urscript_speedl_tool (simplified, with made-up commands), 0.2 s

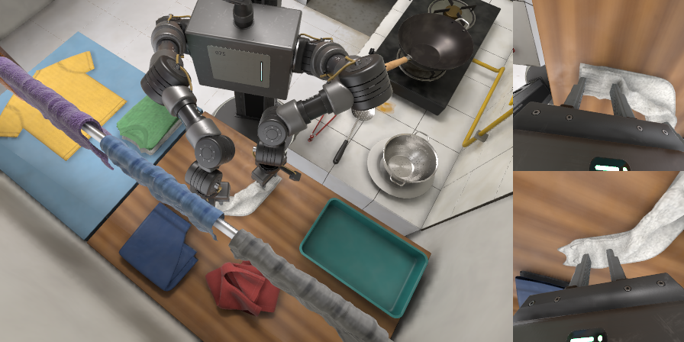R -141 938 281, 0 100 0, 100 0 -5, 30. L 31 947 358, 0 100 0, -68 0 -73, 45. Base. Camera 1751, -1 93 38, 100 1 0

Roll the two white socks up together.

right: speedl(in_tool([0.028, -0.017, -0.082, -0.02, -0.08, -0.51]), a=5)
right: rq_move(186)
left: speedl(in_tool([0.004, 0.001, -0.034, 0.00, 0.00, 0.00]), a=5)
left: rq_move(151)
set_base([0.000, 0.000, 0.00])
